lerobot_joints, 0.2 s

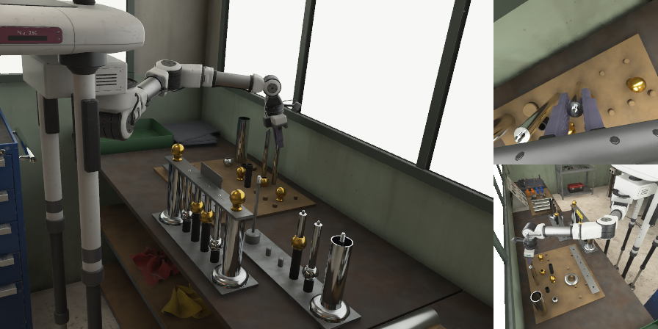R joints -43 101 97 76 81 72 -12, 901 32 999, 24 -9 -97, -35 -94 0, 18. Torso joints 684. Base. Camera -270 -1229 1563, 59 72 -36, 79 -60 9
{"j1.pos": -42.7, "j2.pos": 101.1, "j3.pos": 96.6, "j4.pos": 75.8, "j5.pos": 80.8, "j6.pos": 71.8, "j7.pos": -12.5, "grip.pos": 16, "t1.pos": 683.9, "forward.pos": 0.0, "left.pos": 0.0, "turn_left.pos": 0.0}

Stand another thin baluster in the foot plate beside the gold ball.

{"j1.pos": -42.7, "j2.pos": 102.0, "j3.pos": 95.8, "j4.pos": 75.6, "j5.pos": 80.0, "j6.pos": 72.9, "j7.pos": -12.3, "grip.pos": 0, "t1.pos": 684.0, "forward.pos": 0.0, "left.pos": 0.0, "turn_left.pos": 0.0}
